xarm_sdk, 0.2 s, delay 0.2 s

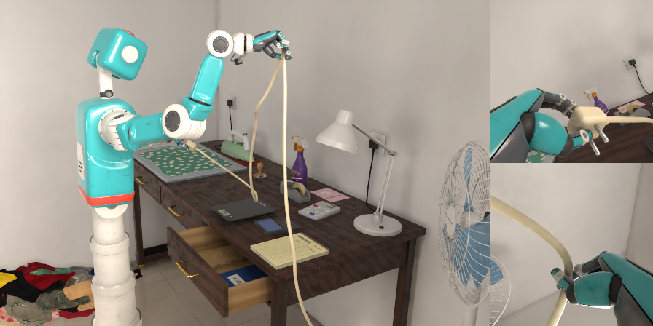R 344 -465 777, 65 -49 -58, 67 0 75, 0, tips 28 31 77, 14 27 80, 2 19 77, -7 28 37, -14 28 33. L 407 304 397, 68 -39 -62, -73 -27 -63, 19, tips 10 -15 82, 15 -44 83, 4 -43 83, -6 -28 37, -14 -27 33. Camera -281 -1344 832, 48 83 -28, 87 -50 0
right.set_servo_cartesian([343.9, -464.9, 777.0, 127.8, 19.2, 67.0])
right.set_gripper_position(0)
right.move_thumb(27.9, 31.0, 77.0)
right.move_index(13.8, 26.6, 80.2)
right.move_middle(2.1, 18.9, 76.9)
right.move_ring(-6.7, 28.2, 36.6)
right.move_little(-14.4, 27.8, 33.2)
left.set_servo_cartesian([407.3, 304.5, 396.8, -134.3, -27.8, -95.4])
left.set_gripper_position(250)
left.move_thumb(10.5, -15.0, 82.0)
left.move_index(15.2, -43.8, 83.0)
left.move_middle(3.5, -43.3, 82.8)
left.move_ring(-6.1, -28.0, 37.2)
left.move_little(-14.0, -27.5, 33.3)

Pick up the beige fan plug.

right.set_servo_cartesian([312.7, -505.4, 765.9, 124.3, 22.1, 61.5])
right.move_thumb(14.7, 45.5, 71.1)
right.move_index(10.8, 19.1, 76.2)
right.move_middle(1.7, 17.3, 75.4)
right.move_ring(-7.1, 27.6, 37.2)
right.move_little(-14.1, 27.9, 33.2)
left.set_servo_cartesian([389.1, 231.5, 449.7, -128.1, -20.8, -108.9])
left.set_gripper_position(56)
left.move_thumb(13.6, -40.6, 72.2)
left.move_index(14.1, -32.1, 78.8)
left.move_middle(3.4, -30.5, 76.9)
left.move_ring(-6.2, -27.6, 37.6)
left.move_little(-13.8, -27.5, 33.1)
